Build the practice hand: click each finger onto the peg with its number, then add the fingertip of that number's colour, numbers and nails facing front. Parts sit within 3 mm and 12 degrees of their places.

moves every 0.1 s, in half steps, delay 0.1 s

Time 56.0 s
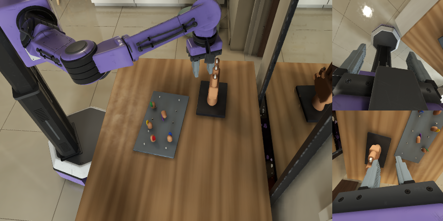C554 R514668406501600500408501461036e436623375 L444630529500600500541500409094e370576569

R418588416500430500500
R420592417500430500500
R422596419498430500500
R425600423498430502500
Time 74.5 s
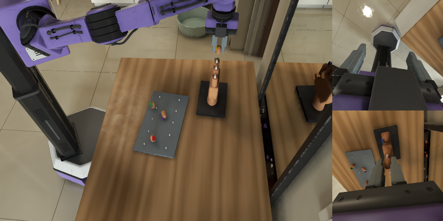C554 R533660433500600500598500482018e454610406 L444630529500600500541500409094e370576569

R500530500
R500538500
R500534500
R500526500
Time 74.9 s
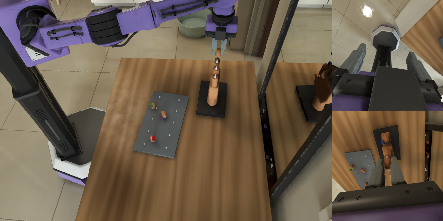C554 R533665433500600500598500482018e454611405 L444630529500600500541500409094e370576569

R498520500
R500516500
R500516500
R500518500
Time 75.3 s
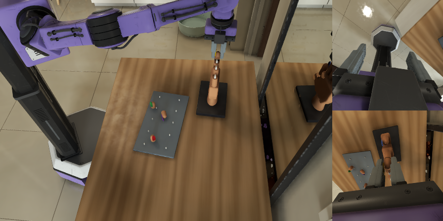C554 R533667433501600500598499482018e454612404 L444630529500600500541500409094e370576569

R502520500
R502520500
R502518500
R502516500
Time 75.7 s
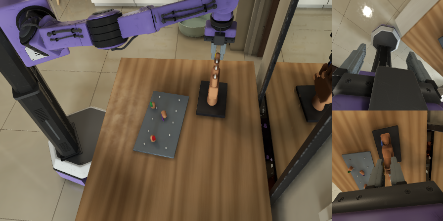C554 R533668433501600500598499482018e454613404 L443630529500600500541500409094e370576569

R502512500
R502508500
R502502500
R502500500
R502498500
hold
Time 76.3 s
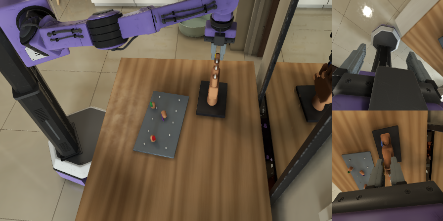C554 R533668433500600500598500482018e454613404 L444630529500600500541500409094e370576569

hold
hold
R500498500500500500512
hold
R500498500
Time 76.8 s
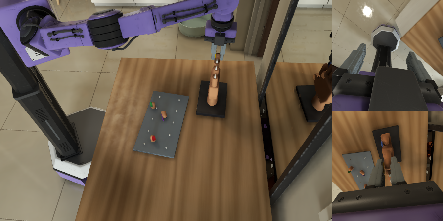C554 R533668433500600500598500482030e454613404 L444630529500600500541500409094e370576569

hold
R500486500
R500464500
R486448488500502500506
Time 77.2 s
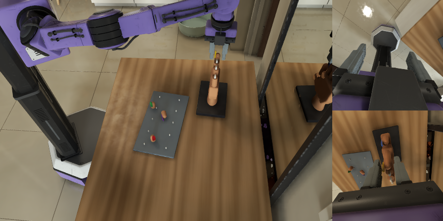C554 R533667433500600500598500482030e454612404 L444630529500600500541500409094e370576569

R462444467500508500500
R436460443500516500500
R415486424500524500500
R406512416500530500500
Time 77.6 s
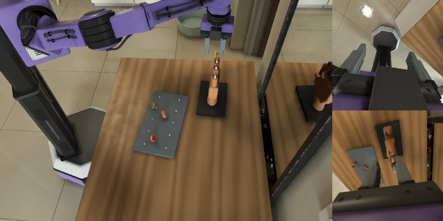C554 R526660426500600500597500476036e448609395 L444630529500600500541500409094e370576569

R401532414500534502500
R402544416500534502500
R402550418500534502500
R402556420500534502500e420632405
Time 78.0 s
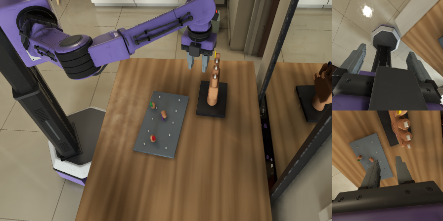C554 R511665412501600500591499459036e436618376 L444630529500600500541500409094e370576569

R405560424500534502500e423656425
R407564424500534502500e420660442
R409566423500536500500e417644461
R409572421498536502500e408626472
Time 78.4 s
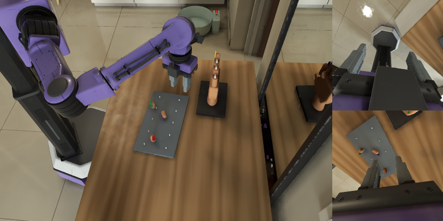C554 R497674401501600501583500444036e424641366 L444630529500600500541500409094e370575569

R410574419498538502500e400608479
R413580421498536502500
R415586424498536502500
R425590433498536502500
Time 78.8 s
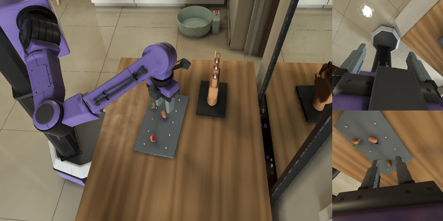C554 R484686389501600501571500429036e408658363 L444630529500600500541500409094e370575569

R436592443498536502500
R451586459498534500500
R467574473498528500500
R482554487498520500500
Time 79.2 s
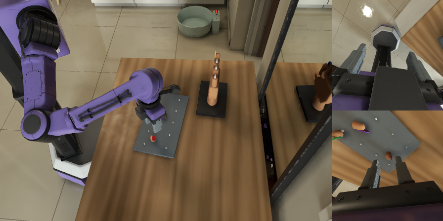C554 R475701381500600500555500417036e396667364 L444630529500600500541500409094e370575569

R493532493
R498516498
hold
hold
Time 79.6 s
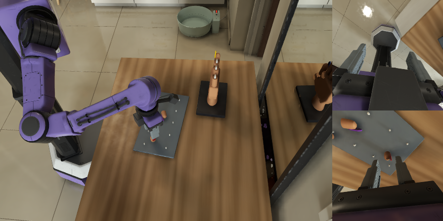C554 R475704380500600500553500415036e395669365 L444630529500600500541500409094e370575569

hold
R500516500
R500532500
R500544500
R500546500e492528515
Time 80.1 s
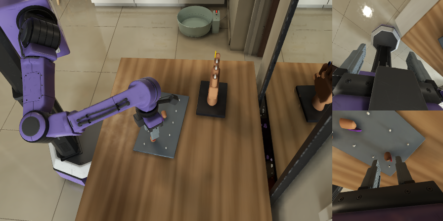C554 R475708380500600500553500415036e394671366 L444630529500600500541500409094e370575569

R498540500
R500534500
R498524500
R500516500
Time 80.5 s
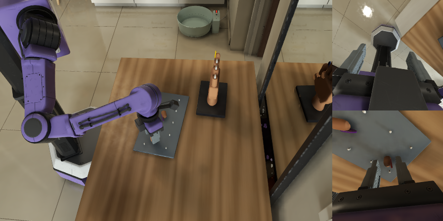C554 R475713380500600500553500415036e393674368 L444630529500600500541500409094e370575569

R500508500
hold
hold
hold
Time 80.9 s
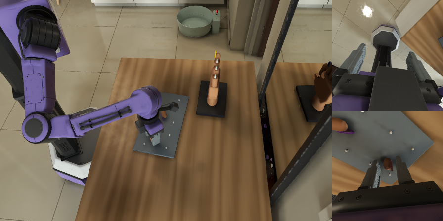C554 R475714380500600500553500415036e393675368 L444630529500600500541500409094e370575569

R500500500502500500464
hold
hold
hold
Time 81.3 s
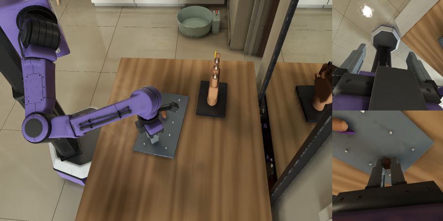C554 R475714380500600501553500415018e393675369 L444630529500600500541500409094e370575569

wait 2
R500490500
R500476502498504500500
R507452509498516500500
R519432517500534500500
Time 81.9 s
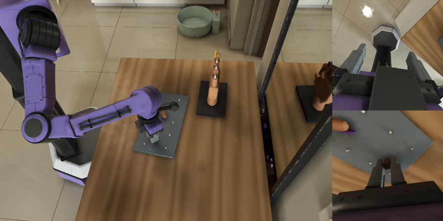C554 R475712380500600500551500414018e394674368 L444630529500600500541500409094e370575569

R539416530500556500500
R556406544500574500500
R569404554500586500500e595444489
R576406561500590500500e602424490
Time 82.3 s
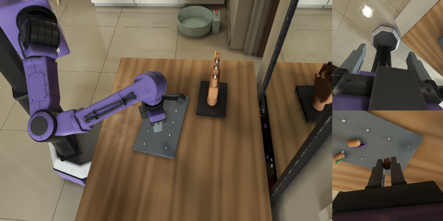C554 R482698386500600500519500402018e404668366 L444630529500600500541500409094e370575569

R581410566500592500500e602406492
R584412568500594500500e599390499
R586416567500594498500e592366504
R585416565500596498500
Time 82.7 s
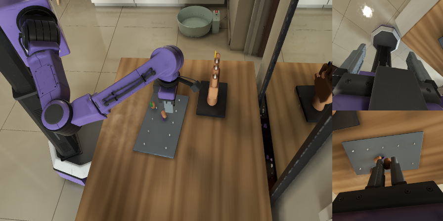C554 R495685397499600499471499404018e420652365 L444630529500600500541500409094e370575569

R587418565502596498500e577322528
R590420567502596498500e577330551
R591422575502596498500e576352571
R594426582502594498500
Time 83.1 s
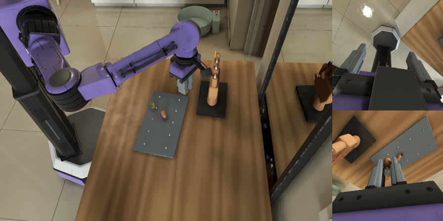C554 R508672406499600499427499431018e432625371 L444630529500600500541500409094e370575569

R596428582502594498500
R596432580502592498500
R591440577502592498500
R582448572502590498500
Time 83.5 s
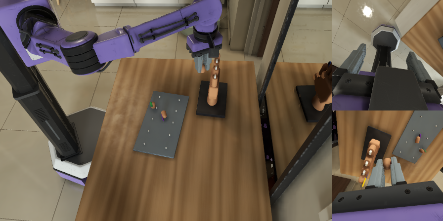C554 R524660419499600500402499480018e444612388 L444630529500600500541500409094e370575569

R568466560502580498500
R552482546500566498500
R533494527500544498500
R518498513
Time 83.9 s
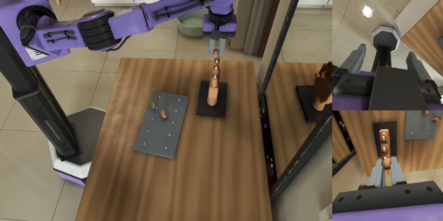C554 R531657426500600500401500513018e452609401 L444630529500600500541500409094e370575569

hold
hold
R500500500
hold
R500502500
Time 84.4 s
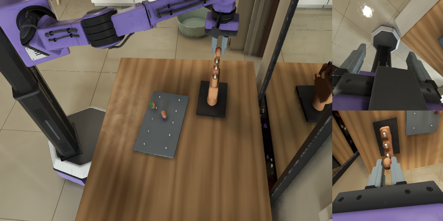C554 R532657427500600500401500517018e452609402 L444630529500600500541500409094e370575569

R498516498
R498530498
R498538498
R500536500
R500530500
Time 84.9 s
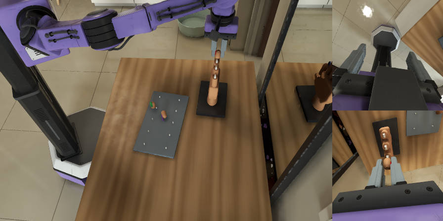C554 R532661426500600500401500517018e452611400 L444630529500600500541500409094e370575569

R500522500
R498518500
R498514500
R500518500
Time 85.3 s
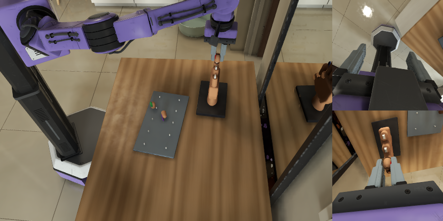C554 R532664427501600500401501517018e452612399 L444630529500600500541500409094e370575569

R500520500
R500520500
R500518498
R500516498
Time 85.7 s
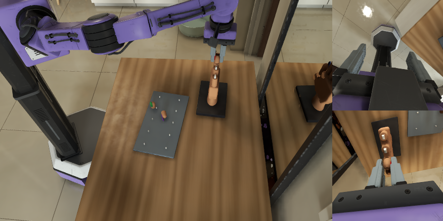C554 R532665427501600500401501517018e452613399 L444630529500600500541500409094e370575569

hold
R500508500
R500502500
R500500500
R500498500
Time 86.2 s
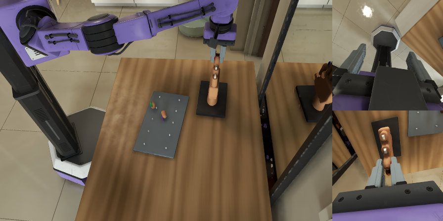C554 R532666427501600500401501517018e452613399 L444630529500600500541500409094e370576569

hold
hold
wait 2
R500498500500500500512
hold
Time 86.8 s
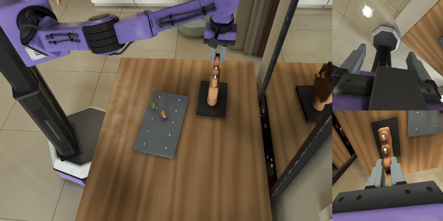C554 R532666427500600500401500517018e452613399 L444630529500600500541500409094e370575569

hold
hold
R500496500
R500476500
R498450498
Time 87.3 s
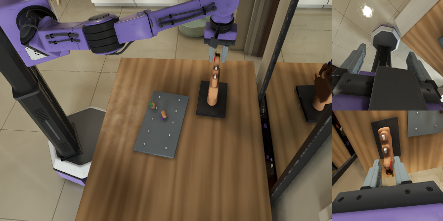C554 R532665427500600500401500517030e452613399 L444630529500600500541500409094e370575569

R483424497500494500500
R463412494500486500506
R430442491500474500500
R402486485500466500500
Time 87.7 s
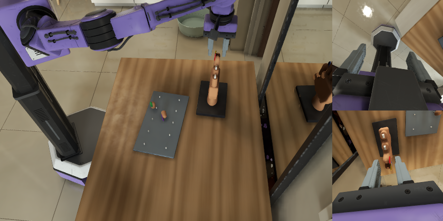C554 R529654426500600500401500513036e449608397 L444630529500600500541500409094e370575569

R386534484500460502500
R384564484500456502500
R388584485500454502500
R393594487500454502500
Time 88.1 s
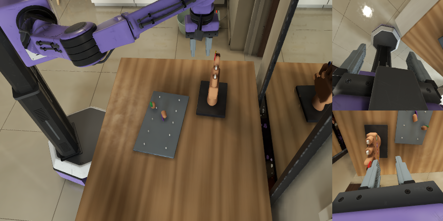C554 R513658423501600500400501493036e439614380 L444630529500600500541500409094e370575569

R395598488500454502500
R397602492500454502500
R401604491500454502500
R403606491500454500500e439632457
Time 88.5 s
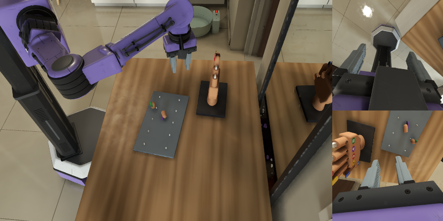C554 R497673421500600500405500469036e430630369 L444630529500600500541500409094e370575569

R407608490500456500500e430630467
R411608488500456500500e423618476
R419602487500458500500
R427594489500458500500
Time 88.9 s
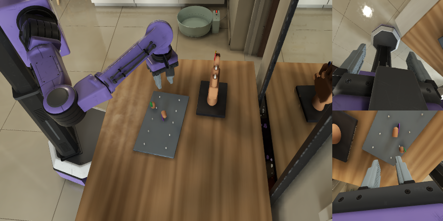C554 R481692419500600500417501444036e419650364 L444630529500600500541500409094e370575569

R444578493500462500500
R461562496498468502500
R477538498
R490520500
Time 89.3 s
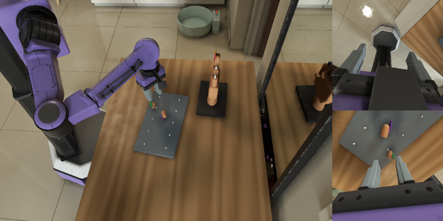C554 R474702418500600500428500431036e411656363 L444630529500600500541500409094e370575569

R496508501500496500500
hold
hold
hold
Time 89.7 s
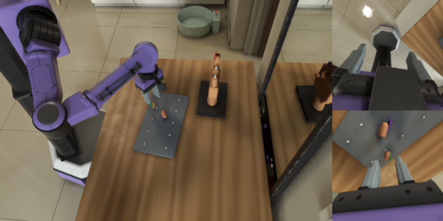C554 R474704418500600500430500429036e410657363 L444630529500600500541500409094e370575569

R500516500
R500532500
R500546498
R500548498
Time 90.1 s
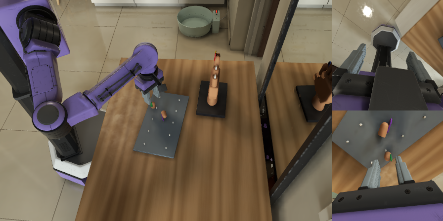C554 R474707418500600500430500429036e410657363 L444630529500600500541500409094e370575569

R498542500
R500532500
R500524500
R500516500
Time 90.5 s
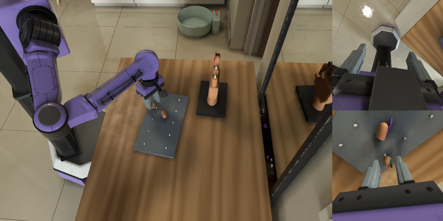C554 R474713418500600500430500429036e409658363 L444630529500600500541500409094e370575569

hold
hold
hold
R498500500500502500464
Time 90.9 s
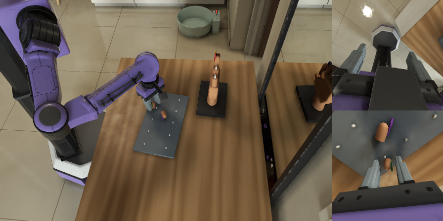C554 R474714418500600500430500429036e409659363 L444630529500600500541500409094e370575569

hold
hold
R500500500500500500500
hold
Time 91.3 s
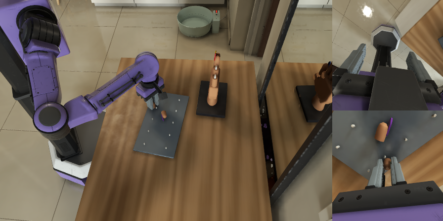C554 R473714418500600500429500429018e409659363 L444630529500600500541500409094e370575569

hold
R500490500
R502476500
R508450501500502500500
R520430499500506500500
R538410498500510500500
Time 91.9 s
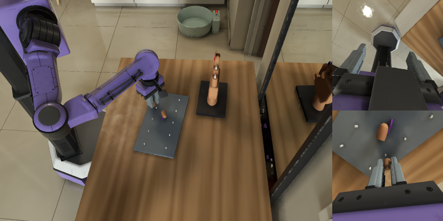C554 R474709418500600500429500430018e410657363 L444630529500600500541500409094e370575569

R558400497500514500500
R574396496500518500500
R584396495500518500500
R588396494500520500500
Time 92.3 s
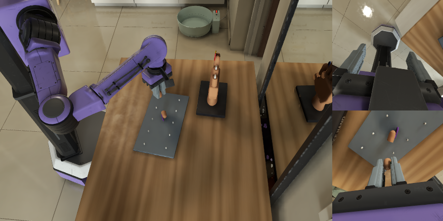C554 R484693417500600500423500436018e420648364 L444630529500600500541500409094e370575569

R592398494500518500500
R594400493500520500500
R596404493500518498500
R598406493500520498500
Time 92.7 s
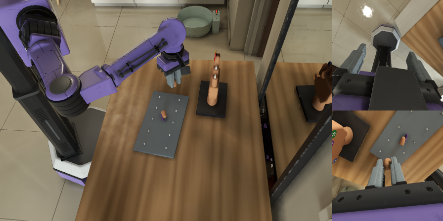C554 R501676416499600500416499445018e430631369 L444630529500600500541500409094e370575569

R600408492500518498500
R602408494500518498500
R602412494500518498500
R600418494500518498500
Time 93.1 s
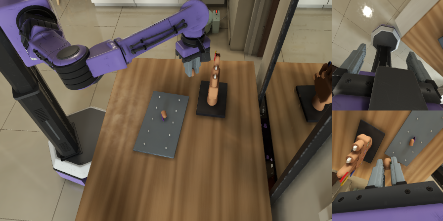C554 R514664415499600500412499453018e439616379 L444630529500600500541500409094e370575569

R592430496500518498500
R578450496500516498500
R560470497500512498500
R538486498500508498500
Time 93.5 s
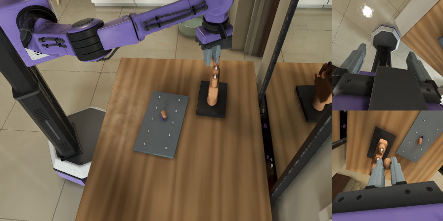C554 R528654414500600500408500461018e447609393 L444630529500600500541500409094e370575569

hold
hold
hold
hold
R500526498
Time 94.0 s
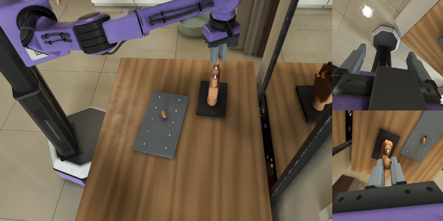C554 R530654414500600500407500462018e448609395 L444630529500600500541500409094e370575569

R500552498500502500500
R500570498
R500570498
R500560500
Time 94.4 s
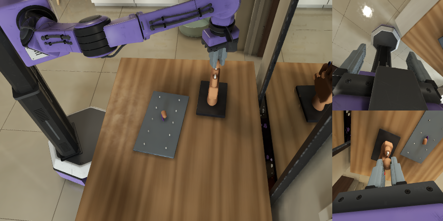C554 R530661414500600500407500463018e449612393 L444630529500600500541500409094e370575569

R500546500
R500534502
R500526502
R498522500
